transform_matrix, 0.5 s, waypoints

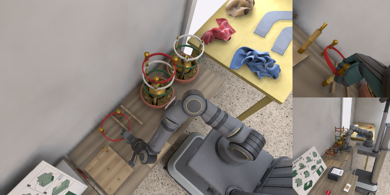R 490 270 68, 35 -6 -93, 92 -13 36, 11, tips 12 26 104, 21 48 105, 5 50 105. Base. Camera 255 350 1106, 27 -28 -92, -75 -66 -2
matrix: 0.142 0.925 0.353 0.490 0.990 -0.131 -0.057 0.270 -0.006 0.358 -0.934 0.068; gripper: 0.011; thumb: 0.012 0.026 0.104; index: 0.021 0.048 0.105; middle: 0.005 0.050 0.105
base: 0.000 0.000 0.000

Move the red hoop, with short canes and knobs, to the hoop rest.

matrix: 0.145 0.923 0.357 0.490 0.989 -0.133 -0.058 0.270 -0.006 0.362 -0.932 0.065; gripper: 0.000; thumb: 0.016 0.046 0.097; index: 0.018 0.036 0.099; middle: 0.005 0.042 0.102
